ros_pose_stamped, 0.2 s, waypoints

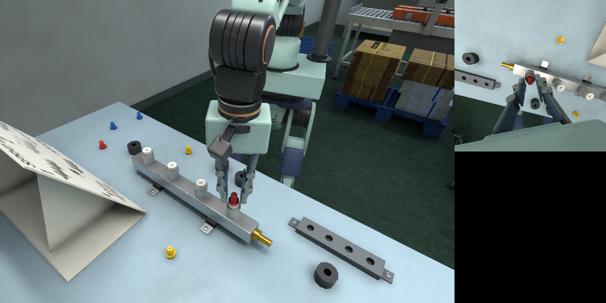R 610 19 125, 0 0 -100, 24 -97 0, 26. Base. Camera 931 101 496, -74 -23 -63, -31 95 3
pose: {position: {x: 0.6097, y: 0.0192, z: 0.1250}, orientation: {x: -0.992, y: -0.123, z: 0.002, w: 0.002}}
gripper: {position: 0.0256}
base: {forward: 0.0000, left: 0.0000, turn_left: 0.000}

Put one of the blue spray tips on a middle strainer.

pose: {position: {x: 0.6096, y: 0.0192, z: 0.1270}, orientation: {x: -0.992, y: -0.124, z: 0.000, w: 0.002}}
gripper: {position: 0.0277}
base: {forward: -0.0003, left: -0.0002, turn_left: 0.000}
